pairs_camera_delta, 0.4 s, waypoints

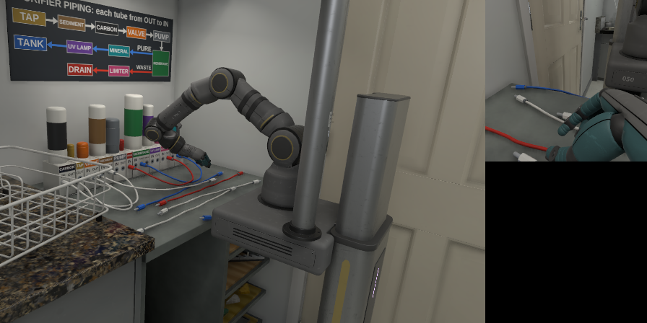R -135 12 1349, 30 56 77, 85 21 -49, 8, tips 12 25 104, 13 55 106, 5 37 62. Base. Camera 447, 9 -96 -26

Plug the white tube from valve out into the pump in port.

position x=+20 y=+58 z=+61 rotation rx=-0.5 ry=+1.7 rz=+0.6 grip=+1 thumb thumb_x=+0 thumb_y=-1 thumb_z=+0 index index_x=+0 index_y=+0 index_z=+0 middle middle_x=+0 middle_y=+0 middle_z=+0 | base forward=+0 left=+0 turn_left=+0.0
